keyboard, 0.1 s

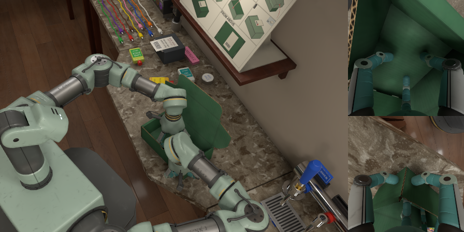R 106 1047 604, 15 96 22, -83 0 56, 26, tips 0 -25 131, 19 9 128, -12 10 129. L 59 1059 747, 1 100 1, -22 -1 98, 66, tips 0 42 146, 34 -19 144, -37 -20 145. Base. Camera 1075, 5 77 63, 100 -7 0

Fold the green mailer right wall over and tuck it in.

R> f1 s3 x16 index 1 1 2 middle 1 -1 -2 L> z8
